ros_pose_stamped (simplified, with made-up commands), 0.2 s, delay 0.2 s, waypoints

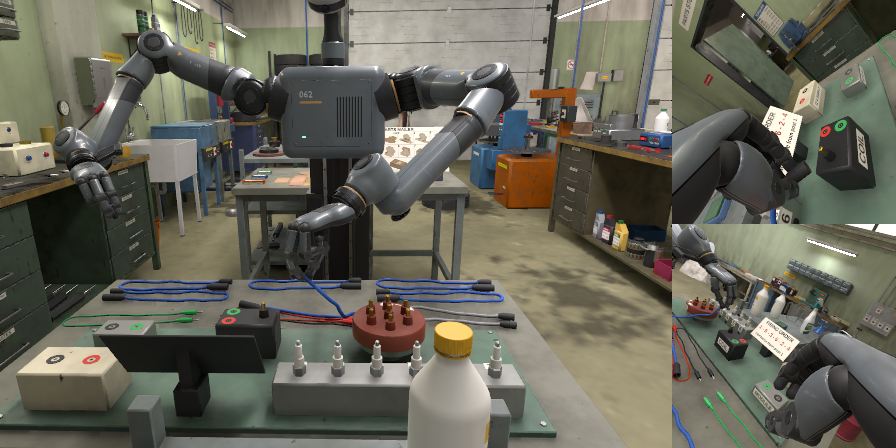R 425 -473 227, 16 38 -91, 81 48 34, 24, tips 17 27 124, 25 67 124, 6 67 124, -13 40 67. L 620 -13 168, 29 -16 -94, -51 81 -29, 5, tips 17 -35 124, 25 -59 126, 6 -55 126, -14 -43 56. Base. Camera 1361 107 473, -96 -8 -28, -8 100 -1
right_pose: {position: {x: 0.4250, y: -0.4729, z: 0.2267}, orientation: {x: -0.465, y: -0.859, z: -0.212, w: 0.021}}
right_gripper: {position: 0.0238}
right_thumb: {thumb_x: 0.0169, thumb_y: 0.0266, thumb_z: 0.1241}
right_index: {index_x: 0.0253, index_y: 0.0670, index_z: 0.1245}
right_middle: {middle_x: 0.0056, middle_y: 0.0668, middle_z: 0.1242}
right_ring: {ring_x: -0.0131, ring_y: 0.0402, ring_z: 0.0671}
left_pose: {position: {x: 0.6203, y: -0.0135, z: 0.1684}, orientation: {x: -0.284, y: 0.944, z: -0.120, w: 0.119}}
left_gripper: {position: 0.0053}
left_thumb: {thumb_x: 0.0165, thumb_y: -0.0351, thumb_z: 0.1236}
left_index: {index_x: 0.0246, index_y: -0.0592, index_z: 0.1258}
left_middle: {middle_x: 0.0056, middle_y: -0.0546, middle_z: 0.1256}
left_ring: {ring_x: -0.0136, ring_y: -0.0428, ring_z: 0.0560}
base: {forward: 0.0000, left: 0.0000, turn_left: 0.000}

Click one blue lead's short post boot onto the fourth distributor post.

right_pose: {position: {x: 0.4252, y: -0.4731, z: 0.2265}, orientation: {x: -0.465, y: -0.859, z: -0.211, w: 0.021}}
right_gripper: {position: 0.0236}
right_thumb: {thumb_x: 0.0166, thumb_y: 0.0260, thumb_z: 0.1231}
right_index: {index_x: 0.0252, index_y: 0.0672, index_z: 0.1245}
right_middle: {middle_x: 0.0056, middle_y: 0.0670, middle_z: 0.1243}
right_ring: {ring_x: -0.0130, ring_y: 0.0402, ring_z: 0.0664}
left_pose: {position: {x: 0.6288, y: 0.0197, z: 0.1696}, orientation: {x: -0.214, y: 0.957, z: -0.120, w: 0.157}}
left_gripper: {position: 0.0000}
left_thumb: {thumb_x: 0.0205, thumb_y: -0.0641, thumb_z: 0.1116}
left_index: {index_x: 0.0236, index_y: -0.0412, index_z: 0.1188}
left_middle: {middle_x: 0.0056, middle_y: -0.0396, middle_z: 0.1177}
left_ring: {ring_x: -0.0133, ring_y: -0.0420, ring_z: 0.0564}
base: {forward: -0.0001, left: 0.0000, turn_left: 0.000}
